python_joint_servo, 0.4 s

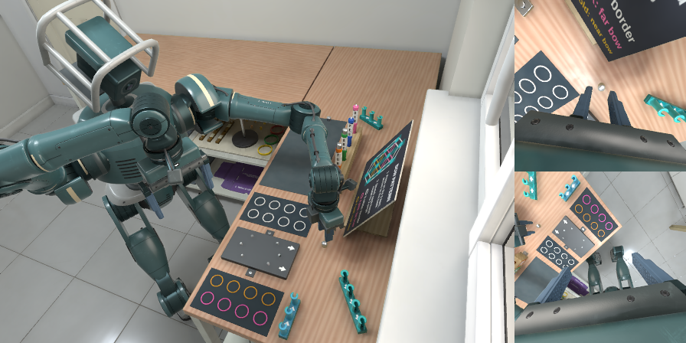R joints 133 13 -101 79 -49 98 -115, 416 -17 1100, 0 0 -100, 0 -100 0, 110. L joints 73 45 -68 84 77 -99 109, 525 279 819, 0 1 -100, 96 -29 -1, 30. Torso joints 272. Base. Camera 955 -133 1638, -63 35 -69, 59 80 -13
right.servo_j([2.321, 0.222, -1.762, 1.375, -0.854, 1.709, -2.010])
right.gripper.move(0.110)
left.servo_j([1.279, 0.787, -1.191, 1.472, 1.339, -1.728, 1.903])
left.gripper.move(0.030)
torso.move(0.272)
base.move(0.000, 0.000, 0.000)

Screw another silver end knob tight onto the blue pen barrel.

left.servo_j([1.274, 0.768, -1.192, 1.461, 1.331, -1.723, 1.942])
